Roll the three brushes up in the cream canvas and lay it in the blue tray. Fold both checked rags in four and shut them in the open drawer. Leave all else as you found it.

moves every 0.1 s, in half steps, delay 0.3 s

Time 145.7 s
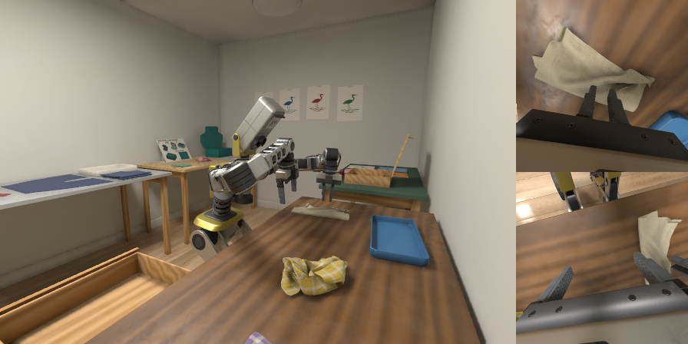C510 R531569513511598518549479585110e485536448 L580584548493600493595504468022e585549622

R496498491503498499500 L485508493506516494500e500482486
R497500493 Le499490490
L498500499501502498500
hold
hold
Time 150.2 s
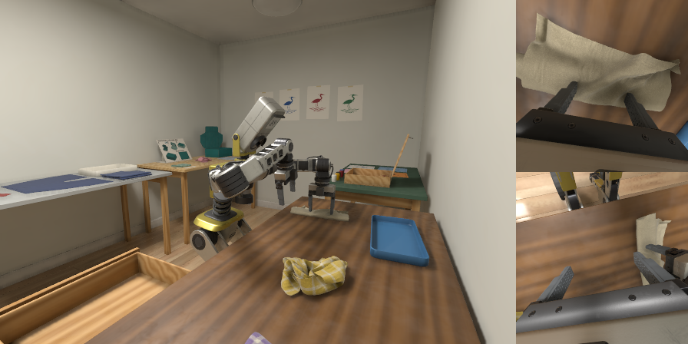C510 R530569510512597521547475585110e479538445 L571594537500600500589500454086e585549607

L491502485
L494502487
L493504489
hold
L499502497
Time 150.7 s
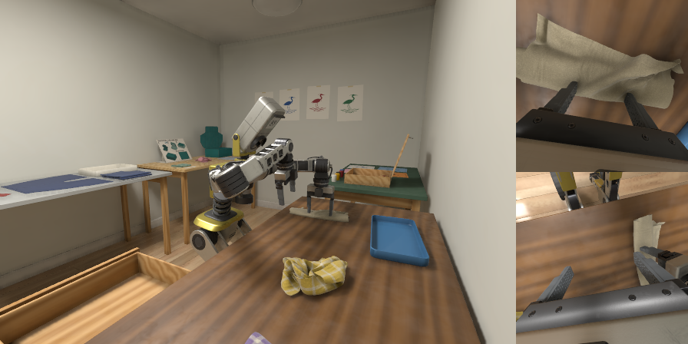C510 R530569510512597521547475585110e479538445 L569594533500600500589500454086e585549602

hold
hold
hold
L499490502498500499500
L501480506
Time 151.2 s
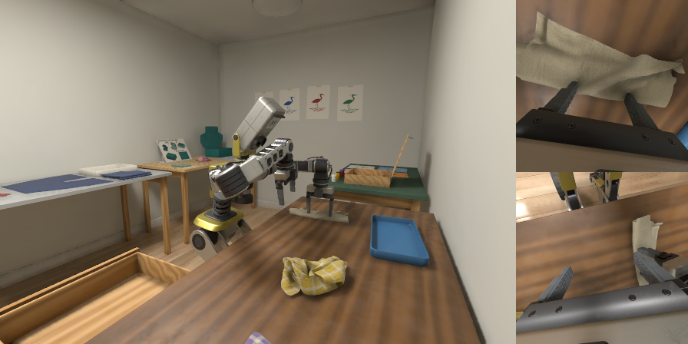C510 R530569510512597521547475585110e479538445 L568594531500600500589500454086e584549601

L510478518
L515486529
L516500531
L513512525
L507518511
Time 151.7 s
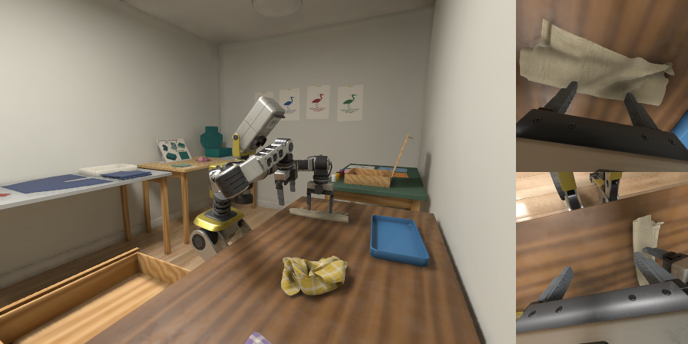C510 R530569510512597522547475585110e479538445 L569591534501600499589499455086e585548603

L501520503
L498514499
L498506496
L496504491
L495504490
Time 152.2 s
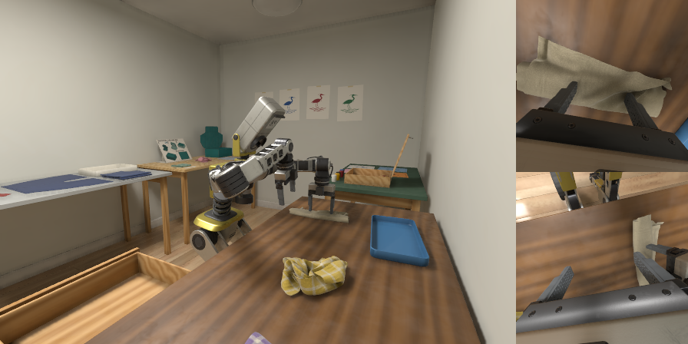C510 R530569510512597522547475585110e479538445 L571594538500600499589499454086e586550608

L492504486e499494487
L490502482
L490502479
L490502479
L490502479
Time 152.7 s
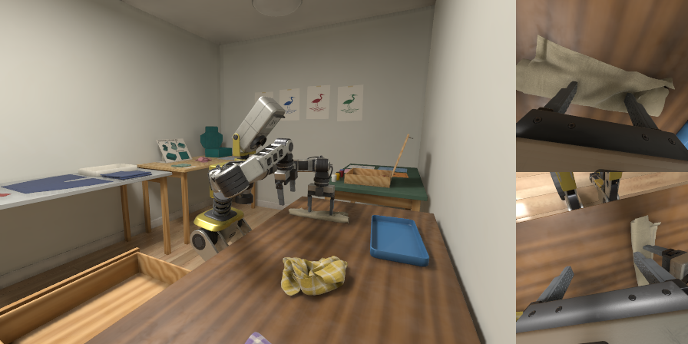C510 R530569510512597521547475585110e479538445 L570594535500600500589500454086e585549606

L488504478
L488504478
L488504478
L490504479
L490504482
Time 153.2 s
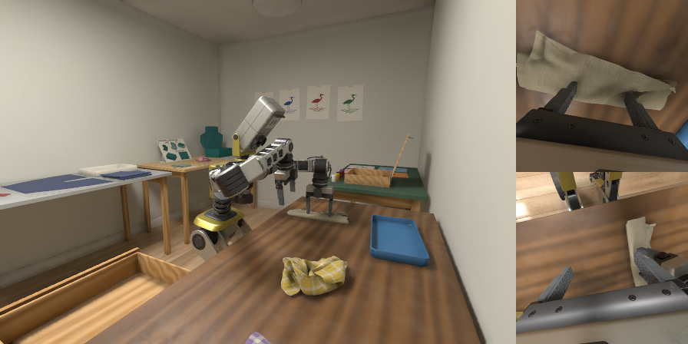C510 R530569510512597521547475585110e479538445 L567594530500600499589499454086e584549600

L491504485
L492504486
L495504490
hold
hold
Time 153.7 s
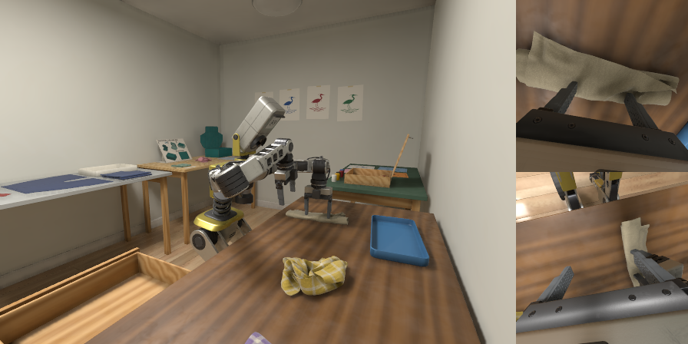C510 R530569510512597521547475585110e479538445 L564594525500600500589500454086e583549595

hold
L506494499
L512482500
L516480512
L517486525
L517498530
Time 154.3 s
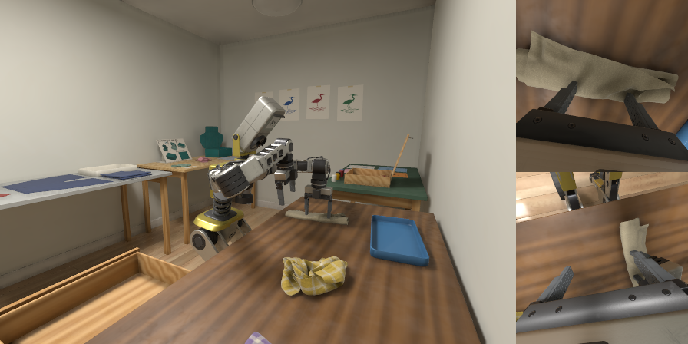C510 R530569510512597522547475585110e479538445 L565593524500600500589500454086e583548594

L513510525
L506518513
L501520503
L499514497
L498506496
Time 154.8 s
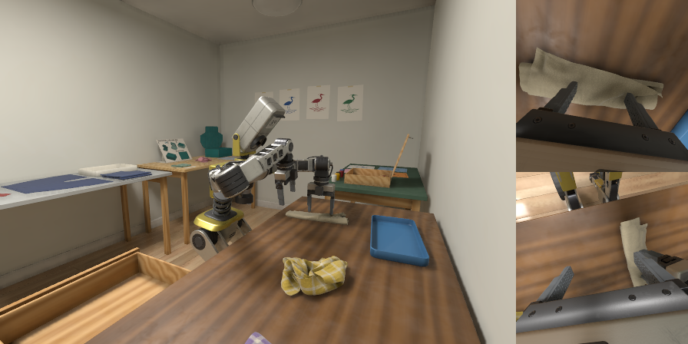C510 R530569510512597522547475585110e479538445 L569592530500600499589499454086e584548600

L495502492
L494502487
L492502483
L492502483500500500500
L490502482
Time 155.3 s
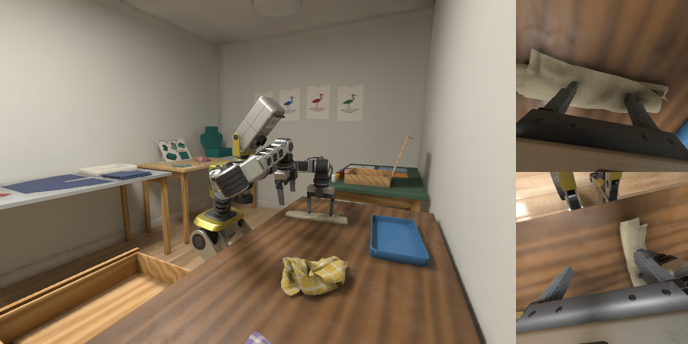C510 R530569510512597521547475585110e479538445 L568594529500600500589500454086e584549600

L490502479e495492482
Re498500499 L488502478
L488502478
L490504479
L490504479
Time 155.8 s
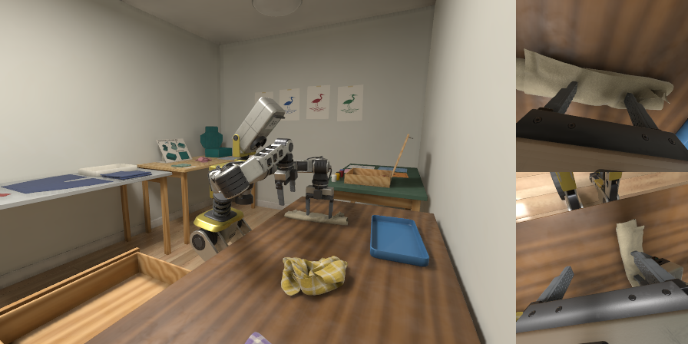C510 R530569510512597522547475585110e479539445 L566594524500600500589500454086e583549595

L490504479
L490504482
L491504485
L492504486
hold
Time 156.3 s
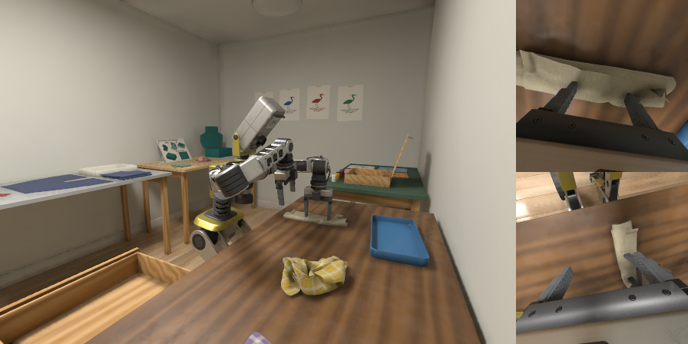C510 R530569510512597521547475585110e479538445 L563594519500600500589500454086e581547589

hold
hold
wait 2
R500504507497498501493 L500480500499502502503
R499508516493498503500 L502458501
R502510520492500505493 L503456502500496500500
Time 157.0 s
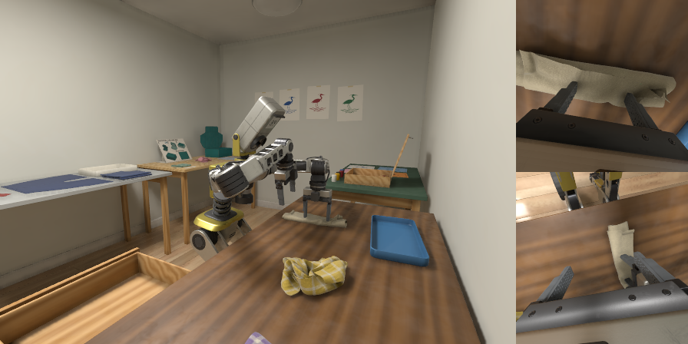C510 R530569510512597521547475585110e479538445 L562594517500600500589500454086e580547586

R503508518495500504500 L502466504500488500500
R502506515496500502492 L505476503500480500500
R503506514 L509480501500472500500
R505506515496500502500 L512482500500470500500
R504506517496500502500 L513482499500468500500
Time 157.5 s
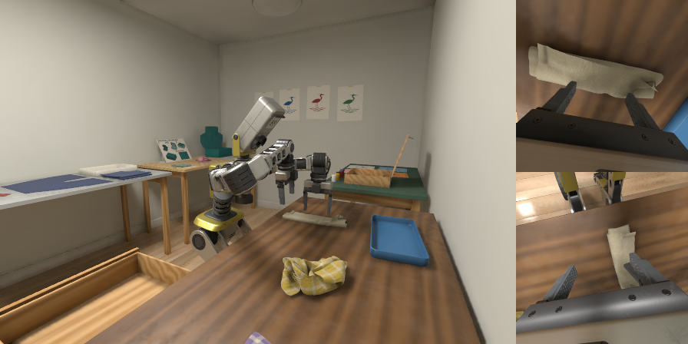C510 R530571514509598517547481586088e485537447 L562585517499600500591500459089e580544586

R504506517496500502500 L517484496500466500500
R503504514496500502500 L518486495500466500500
R504504512496500502500 L522488495500464500500
R503506514496500502500 L522490495500462500500
R505506515496500502500 L522494495500462500500
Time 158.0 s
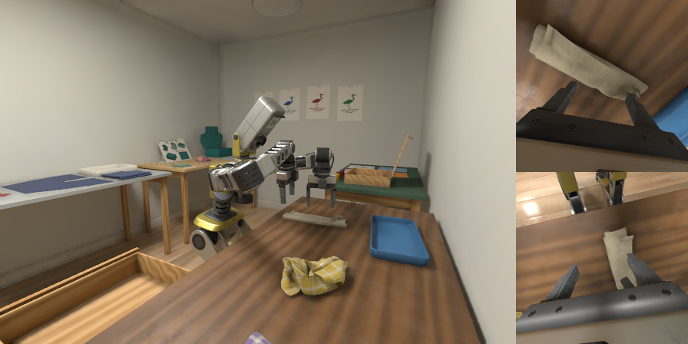C510 R531572519507599513547485587088e491535450 L566580517499600499599501489089e580541587

R505506515494500501500 L522494495500464500500
R504506517e517490513 L520496494500464500500
R504506517496500502500e517488513 L518496495500462500500
R505508515496500502500 L519496496501462498500
R505508515496500502500 L519498496500464500500
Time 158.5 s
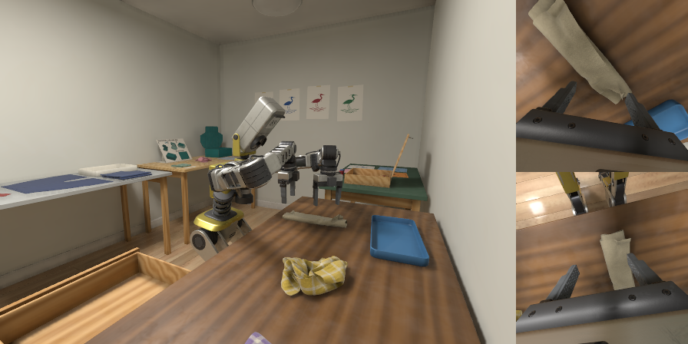C510 R532574522505599509547490588088e497533454 L572578515499600499597501524089e579539586

R505508515496500502500 L518498495500464500500
R505508515496500502500 L518498495500466500500
R505506515496500502500 L518498495500468500500e497490498
R505506515 L518498495500468500500
R504508512497500501500 L518498495500468500500
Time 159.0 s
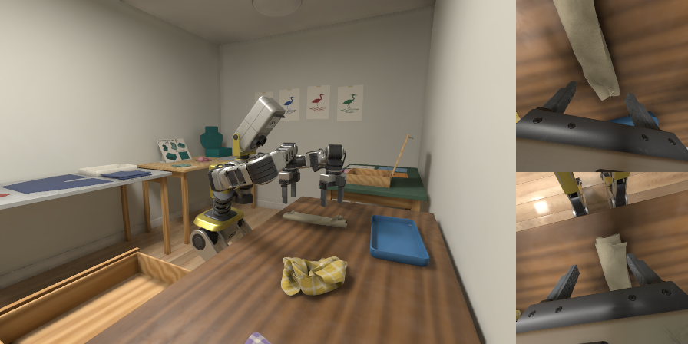C510 R534576527503600505547494588088e503531458 L577577514500600500582500557089e578539585

R504508512496500502500 L518500495498470499500
R504506512 L515500495498472499500
R504506509497500501500 L515500495500476500500
R502506508497500501500 L512500496500478500500
R502504508 L509500496500480500500
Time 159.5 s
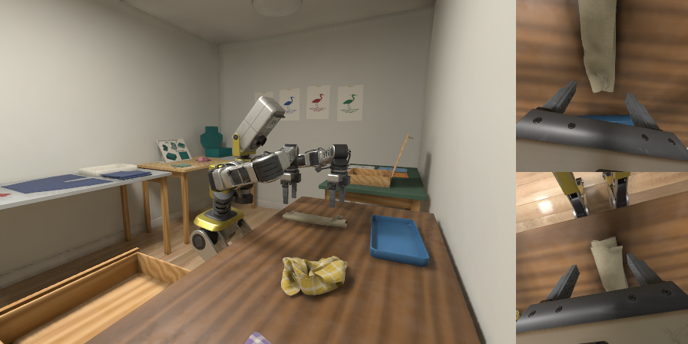C510 R535578531501600502547498588088e508531462 L582577512500600499561501579089e578537583

R501502506499500502500 L507498497
hold
L500500500500500500500
hold
R500500500500500500506
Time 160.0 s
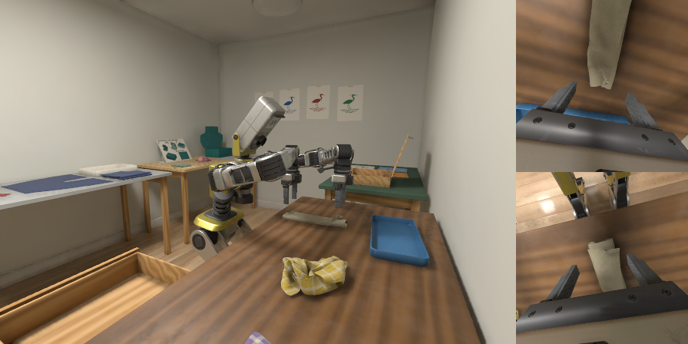C510 R535579532500600500548500588088e510530465 L585577511500600499548500588089e577537582

R500500500500508500500 L500500500500508500500
R502500501500516500500 L500500500500516500500
R502500501500520500500 L502502501500520500500
R500500500500520500500 L502502501500520500500
R501500498500522500500 L500500500500522500500
R501500498500524500500 L500500500501524498500
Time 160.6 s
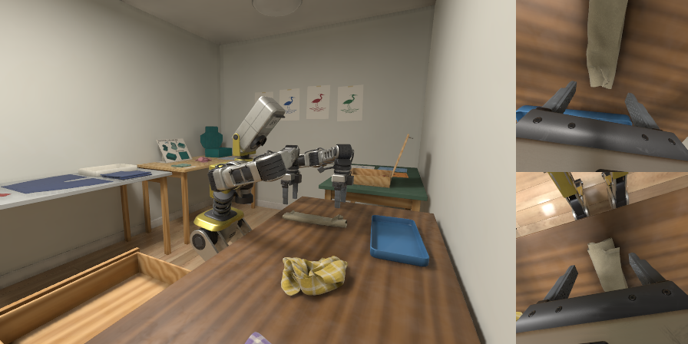C510 R536579533500600500553500585094e510530465 L584577511500600499553501585089e577537582

R500500500500524500500 L501502498501524498500
R500500500500526500500 L501502498500526500500
R500500500500528500500 L500502500500528500500
R502502501501528498500 L500502500500528500500
R502502501498528499500e494486501 L500502500500528500500e502496501
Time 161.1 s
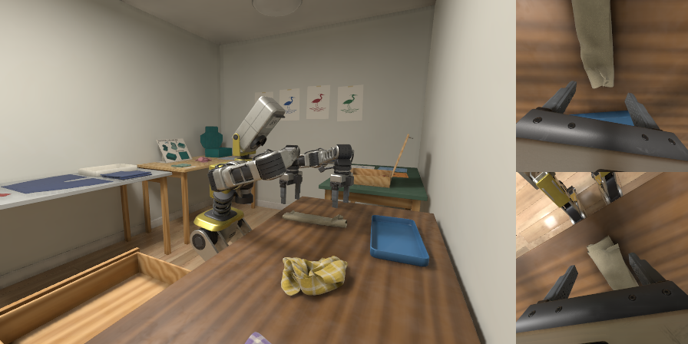C510 R536579532500600500570500572094e510529465 L585577511501600500570500571089e577538582

R500502500498530499500 L500502500500530500500
R500500500500532500500 L502502501500530500500
R500502500502532501500 L501502498500532500500
R500502500500532500500 L501502498500532500500
R500502500500532500500 L500504500500532500500
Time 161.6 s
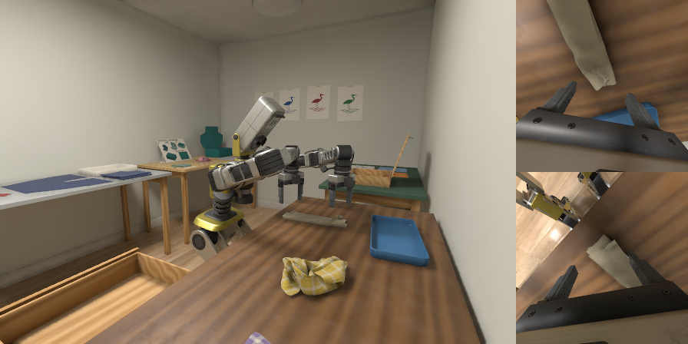C510 R536579533501600500587500549094e509526466 L585578511500600499587500549089e577538582

R500502500500534500500 L500504500500534500500
R502502501500534500500 L501504498500534500500
R500502500500534500500 L501502498500534500500
R500502500500536500500 L500502500501536498500
R500502500500536500500 L500504500501536498500
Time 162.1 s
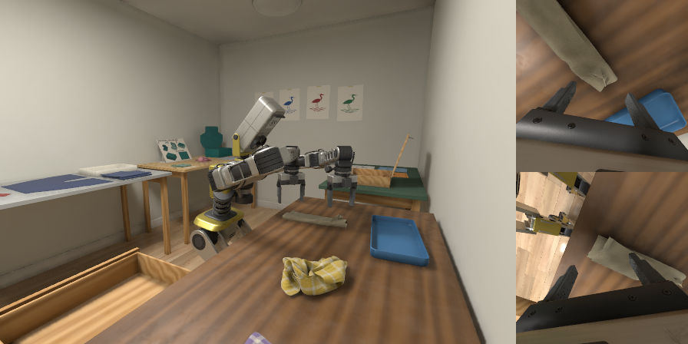C510 R536580532500600500598500519094e508525466 L585578511500600499598500520089e577539582

R502504501500536500500e495486504 L500504500500536500500e500496500
R502504501500536500500 L501504498500536500500
R500502500500536500500 L503504499500536500500
R501502498500536500500 L500504500500536500500
R501504498500536500500 L500504500500536500500
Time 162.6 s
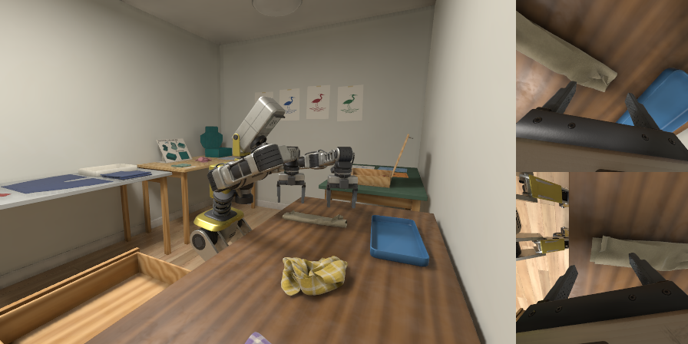C510 R536581533500600500599500485094e508522466 L585579511500600500599500485089e577539581

R500504500500538500500 L500504500500538500500
R500502500500538500500 L501506498500538500500
R500504500500536500500 L501506498500536500500
R500504500500536500500 L500506500500536500500
R500504500500536500500 L500506500500536500500
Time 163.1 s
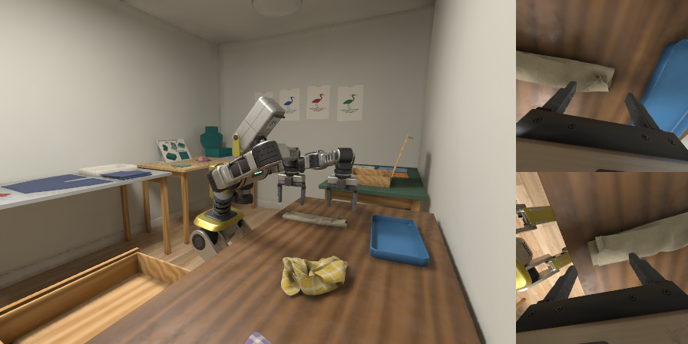C510 R536582532500600500587500451094e507520467 L585580511500600500587500451089e577540581

R502504501500536500500 L500504500500536500500
R500506500500536500500 L501504498500536500500e499496497
R500506500500536500500 L501506498500536500500
R500504500500534500500 L500506500498536499500
R500506500500534500500e496486507 L500508500500534500500
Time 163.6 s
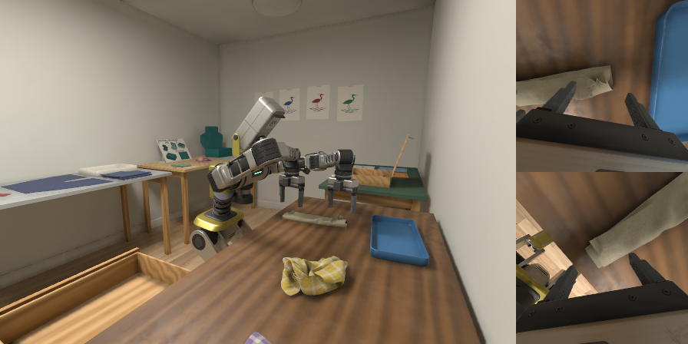C510 R536583533500600500565500424094e506518468 L585582511500600500565500424089e577542581

R500506500500534500500 L500506500500534500500
R500506500500534500500 L500506500500534500500
R500506500500532500500 L501506498500532500500
R500506500500532500500 L501508498500532500500
R500506500500532500500 L500508500500532500500
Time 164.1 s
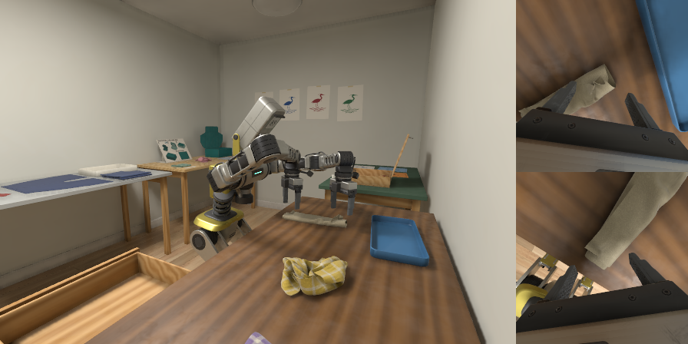C510 R536584533500600500535500406094e505515469 L586584510500600500535500406089e577542581

R502506501500530500500 L500508500500530500500
R502504501500528500500 L500506500500528500500
R500504500500528500500 L500506500500528500500
R500506500500528500500 L500506500500528500500
R500506500500526500500 L501506498500526500500e500498504
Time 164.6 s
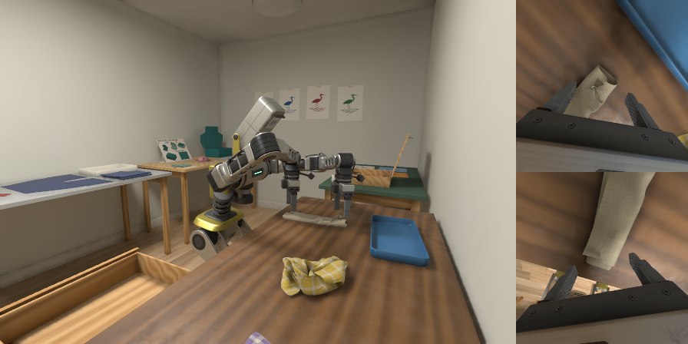C510 R537586533500600500505500400094e505514470 L586586510499600500505500400089e577544581

R500506500500524500500 L501506498500524500500
R500506500500524500500 L500504500498524499500
R500504500500522500500 L500506500498522499500
R500504500500520500500 L500506500500522500500
R500504500500520500500 L500506500500520500500
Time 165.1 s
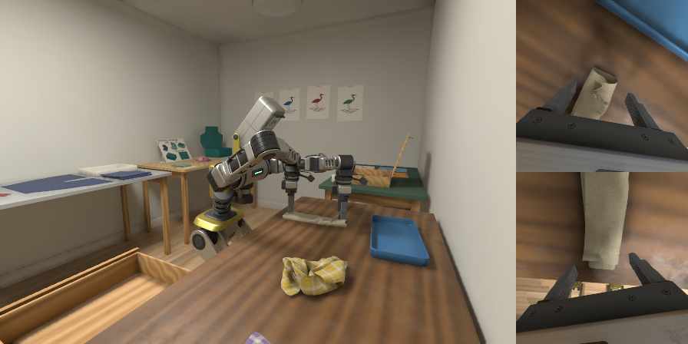C510 R537587533500600500479500402094e505512471 L586587510499600500479500402089e577544581

R500504500500518500500 L500504500500516500500
R500502500500510500500 L500502500500510500500
hold
hold
R500512500 L500510500
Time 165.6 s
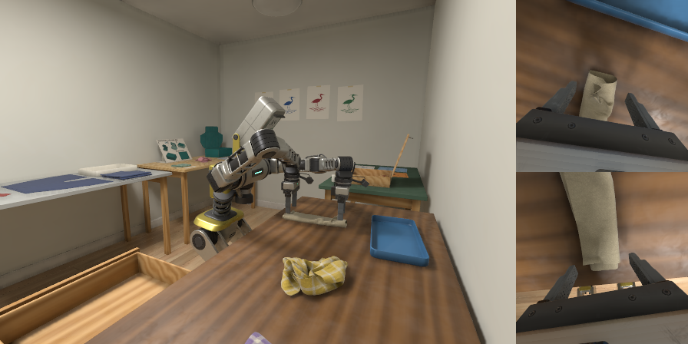C510 R537589533500600500460500408094e505511472 L586589510500600499460499408089e578545581

R500522500 L500522500
R502530501 L502530501
R502532501498500499500 L504532500
R500530500 L503530499503500499500
R500526500e507504507 L502526501
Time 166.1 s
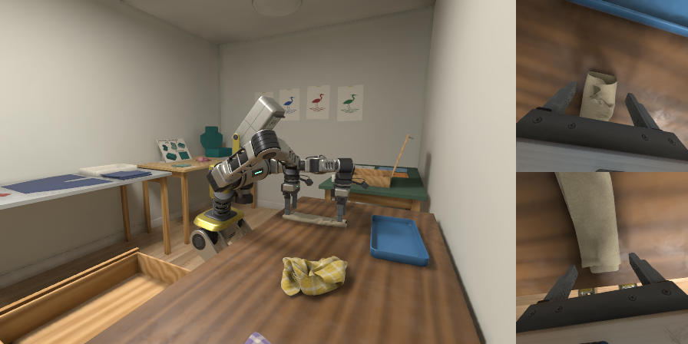C510 R537591533500600500459500409094e506512472 L586591510500600500459499409089e578546581

R500516500 L500514500
hold
hold
L500500500
R500500500500500500493 L500500500500500500493
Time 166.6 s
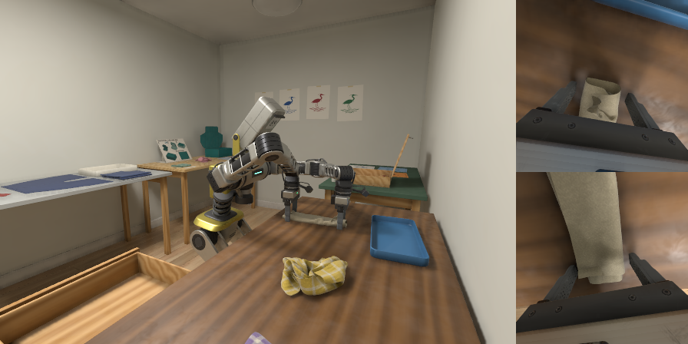C510 R537599533500600499459500409094e509514473 L586598510500600501459501409089e578550581

hold
R500500500500500500493
L500500500500500500493
R500500500500500500493
L500500500500500500493
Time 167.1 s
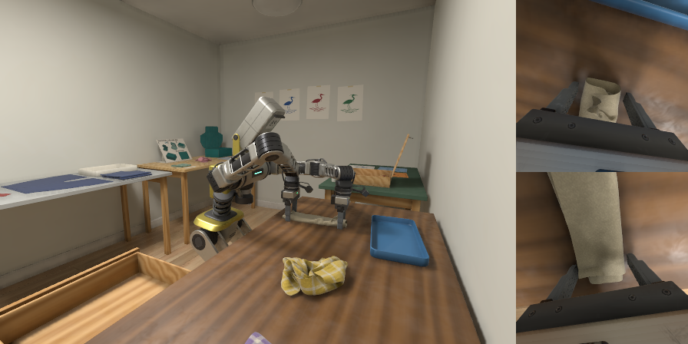C510 R537598533500600499459500409080e509514473 L586598510500600501459501409082e578550581

R500500500500500500493
L500500500500500500493
R500500500500500500493
L500500500500500500493
R500500500500500500493
